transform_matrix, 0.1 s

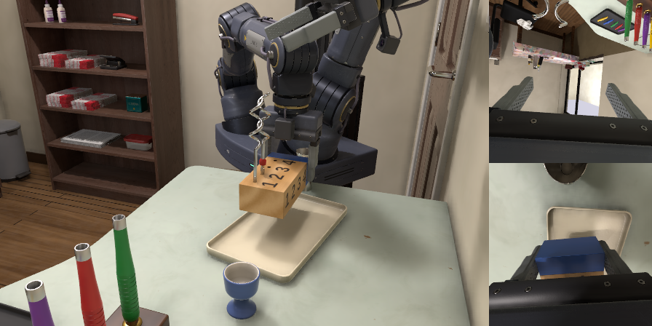R 308 353 885, 0 1 -100, -52 85 0, 80. L 411 444 1153, 81 -40 -43, 44 90 -1, 110. Camera 808 924 1216, -53 -76 -39, -82 57 0
right matrix: -0.853 -0.523 0.005 0.308 -0.523 0.853 0.007 0.353 -0.008 0.004 -1.000 0.885; gripper: 0.080
left matrix: -0.387 0.443 0.809 0.411 0.184 0.897 -0.403 0.444 -0.904 -0.007 -0.428 1.153; gripper: 0.110

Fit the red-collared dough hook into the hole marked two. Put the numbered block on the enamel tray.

right matrix: -0.910 -0.415 0.010 0.290 -0.415 0.910 0.012 0.374 -0.014 0.007 -1.000 0.868; gripper: 0.070
left matrix: -0.384 0.443 0.810 0.413 0.183 0.896 -0.404 0.451 -0.905 -0.007 -0.425 1.182
